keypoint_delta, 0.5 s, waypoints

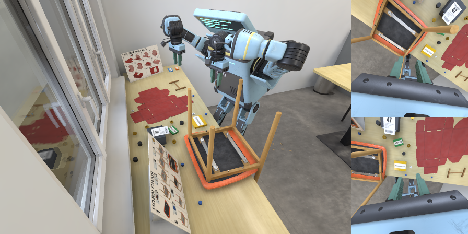R -15 476 1151, 0 100 1, -58 -1 81, 34. L 181 479 885, 0 100 0, -59 0 81, 34. Base. Camera 945, -4 62 78, 100 6 0

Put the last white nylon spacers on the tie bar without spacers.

R500500500 L500500499 B510430538
